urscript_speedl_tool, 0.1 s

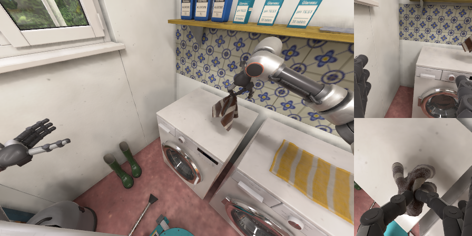R 298 329 535, -2 92 38, 100 0 6, 1, tips 0 -9 145, 23 89 140, 0 10 147, -23 78 145. L -481 366 300, 54 7 84, 84 2 -54, 126, tips 0 76 145, 23 -74 147, 0 -74 147, -23 -74 147. Base. Camera 919, 0 69 73, 100 0 0

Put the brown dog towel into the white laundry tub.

speedl(in_tool([0.000, 0.000, 0.000, 0.00, 0.00, 0.00]), a=5) # right
rq_move(255) # right
set_thumb([0.000, 0.000, 0.000]) # right
set_index([0.000, 0.000, 0.000]) # right
set_middle([0.000, 0.000, 0.000]) # right
set_ring([0.000, 0.000, 0.000]) # right
speedl(in_tool([0.000, 0.000, 0.000, 0.00, 0.00, 0.00]), a=5) # left
rq_move(0) # left
set_thumb([0.000, 0.000, 0.000]) # left
set_index([0.000, 0.000, 0.000]) # left
set_middle([0.000, 0.000, 0.000]) # left
set_ring([0.000, 0.000, 0.000]) # left
set_base([-0.065, -0.083, -0.01])
